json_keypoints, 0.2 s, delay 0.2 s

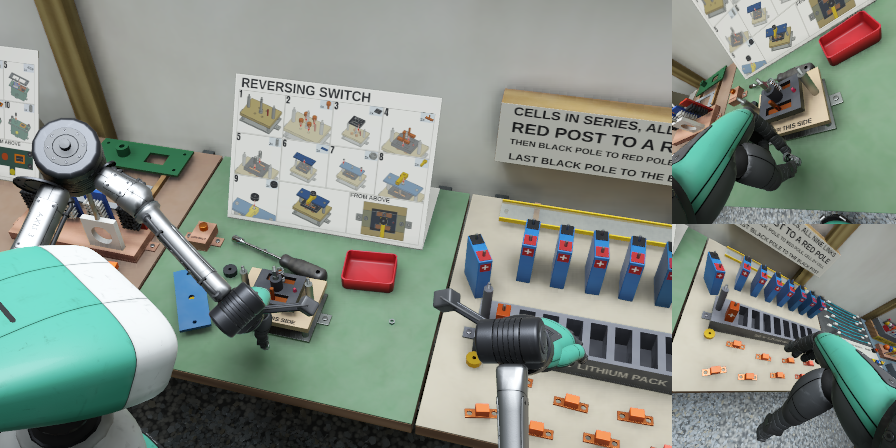R 534 -308 1069, 0 0 -100, 100 0 0, 96, tips 15 -12 123, 21 106 124, 4 106 125, -13 107 122, -28 104 102. L 412 118 915, -1 0 -100, -68 -73 1, 2, tips 15 -34 124, 16 -58 126, 6 -45 64, -10 -42 57, -22 -41 52. Base. Camera -41 -550 1926, 50 52 -69, 68 -73 -5
{"right": {"points": [534.4, -308.3, 1189.0, 476.3, -308.3, 1069.1, 592.3, -308.3, 1069.0], "thumb": [14.9, -12.0, 123.1], "index": [21.1, 105.6, 124.2], "middle": [3.9, 106.3, 125.3], "ring": [-12.5, 106.7, 121.6], "little": [-28.2, 104.4, 102.2]}, "left": {"points": [413.3, 117.6, 1035.0, 404.6, 109.7, 915.0, 419.7, 125.8, 914.9], "thumb": [15.1, -34.5, 124.3], "index": [15.7, -58.2, 125.8], "middle": [6.4, -44.8, 64.4], "ring": [-9.6, -42.2, 57.2], "little": [-21.8, -41.1, 51.8]}, "base": [0.0, 0.0, 0.000]}

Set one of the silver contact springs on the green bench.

{"right": {"points": [534.9, -308.5, 1188.7, 476.8, -308.5, 1068.8, 592.8, -308.5, 1068.7]}, "left": {"points": [410.5, 114.8, 1003.2, 402.4, 107.1, 883.2, 416.2, 122.0, 883.1], "thumb": [16.0, -42.6, 122.2], "index": [16.8, -51.1, 123.4], "middle": [6.3, -44.2, 64.6], "ring": [-9.7, -41.6, 57.5], "little": [-21.3, -40.7, 52.0]}, "base": [0.0, 0.1, 0.000]}
